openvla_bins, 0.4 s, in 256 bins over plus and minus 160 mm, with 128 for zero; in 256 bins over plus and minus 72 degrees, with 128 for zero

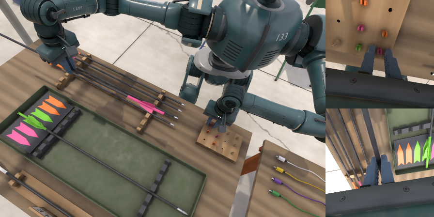R -319 -137 621, -8 50 86, -45 75 -48, 7. L 208 64 759, -9 50 86, -88 -44 16, 20. Base. Camera 1517, 9 -49 -87

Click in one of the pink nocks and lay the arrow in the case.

128 128 128 128 128 128 0 128 130 132 128 128 128 46 128 128 128
